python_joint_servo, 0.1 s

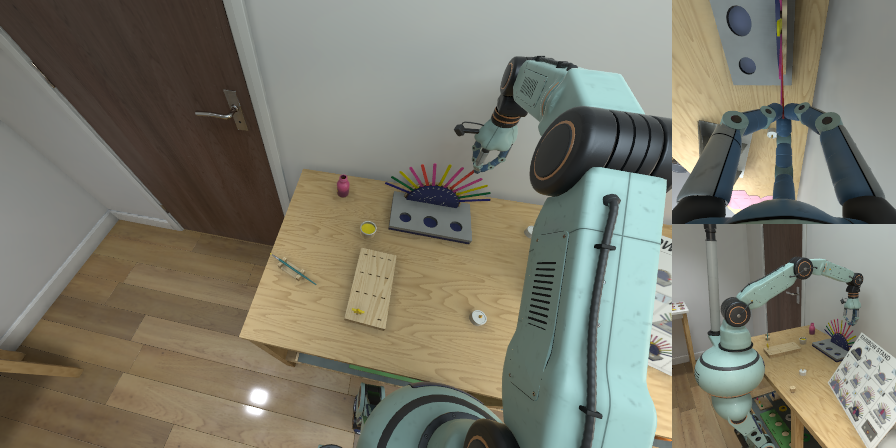R joints 4 52 53 -4 70 28, 660 -61 209, -1 -7 -100, 86 -51 3, 1, tips 0 -10 147, 7 4 147, -8 4 146. Torso joints 317. Base. Head 12 57. Camera 37 225 756, 53 11 -84, 21 -98 0
arm.servo_j([0.066, 0.908, 0.931, -0.068, 1.227, 0.491])
arm.gripper.move(0.001)
arm.move_thumb(0.000, -0.010, 0.147)
arm.move_index(0.007, 0.004, 0.147)
arm.move_middle(-0.008, 0.004, 0.146)
torso.move(0.317)
base.move(0.000, 0.000, 0.000)
head.move(0.211, 0.995)

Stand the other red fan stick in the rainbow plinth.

arm.servo_j([0.064, 0.909, 0.941, -0.069, 1.215, 0.494])
arm.gripper.move(0.000)
arm.move_thumb(0.000, -0.007, 0.145)
arm.move_index(0.004, 0.001, 0.145)
arm.move_middle(-0.007, 0.003, 0.146)
head.move(0.209, 0.993)
